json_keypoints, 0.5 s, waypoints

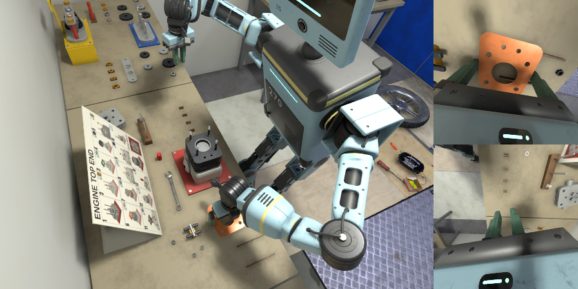R 396 -329 282, 0 1 -100, 96 27 0, 20. L 415 235 12, 0 0 -100, -100 -4 0, 110. Base. Camera 653 505 920, -30 -51 -81, -91 39 8
{"right": {"points": [396.1, -330.0, 401.9, 377.0, -334.4, 281.8, 415.5, -323.5, 281.9]}, "left": {"points": [415.0, 234.7, 132.0, 350.1, 232.4, 12.0, 479.9, 237.1, 12.0]}, "base": [0.0, 0.0, 0.000]}

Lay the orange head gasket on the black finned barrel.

{"right": {"points": [396.3, -329.2, 401.6, 377.0, -334.2, 281.6, 415.6, -323.5, 281.6]}, "left": {"points": [417.9, 234.1, 132.4, 348.4, 232.6, 15.0, 478.2, 237.2, 10.0]}, "base": [-0.3, 0.2, 0.001]}
